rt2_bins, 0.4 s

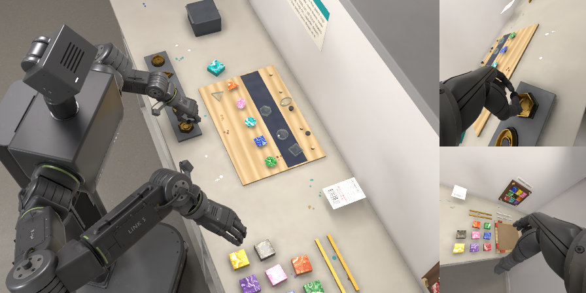R 473 -166 449, 0 0 -100, 100 0 0, 81, tips 13 -10 103, 18 89 104, 3 90 105, -11 90 102, -24 88 86. L 227 350 48, 0 0 -100, -100 -9 0, 6, tips 15 -25 90, 15 -50 92, 5 -37 56, -8 -35 50, -18 -35 45. Base. Camera 598 -602 1531, -14 51 -85, 97 24 -2

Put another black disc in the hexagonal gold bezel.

0 128 128 128 128 128 128 0 128 128 128 128 128 128 128 128 128 128 128 128 128 128 128 124 128 126 128 128 128 255 128 128 128 128 128 128 128 128 128 128 128 128 128 128 128 128 128 128
